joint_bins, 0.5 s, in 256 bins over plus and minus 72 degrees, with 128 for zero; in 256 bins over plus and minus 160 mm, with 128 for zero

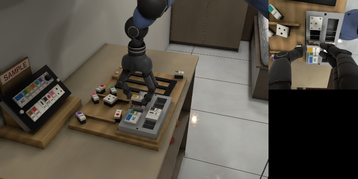R joints 126 14 -116 99 -69 32 3, 737 33 125, -1 -1 -100, -99 17 0, 39, tips 0 -31 177, 15 30 178, -15 31 178. Torso joints 466. Base. Camera 587 877 697, 16 -83 -54, -98 -18 -1

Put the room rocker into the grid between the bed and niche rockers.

127 126 129 127 128 127 129 41 128 128 128 128 128 128 128 128 128 128 128 128 128
